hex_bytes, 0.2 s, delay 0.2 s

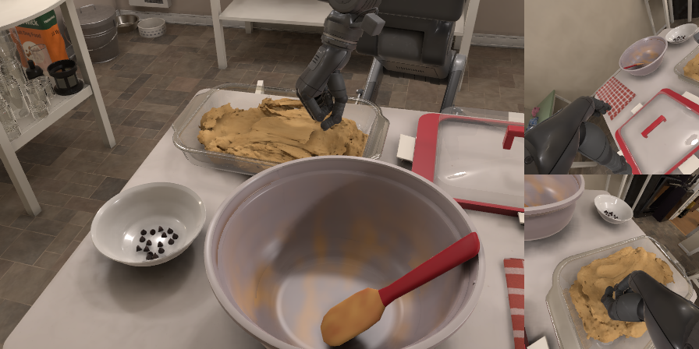R 96 506 743, 30 94 -13, -93 26 -26, 0, tips 35 65 102, 20 42 63, 6 41 64, -9 37 58, -22 38 55. L 492 239 673, 0 100 0, 44 0 90, 96, tips 15 12 123, 21 -106 124, 4 -106 125, -13 -107 122, -28 -104 102. Base. Camera 558, -4 64 77, 100 6 0

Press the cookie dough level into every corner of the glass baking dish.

7B8810934800800800FFF8008008008008008008008008008008008008008008007FB803801800800800000800800800800800800800800800800800800800800800800800800
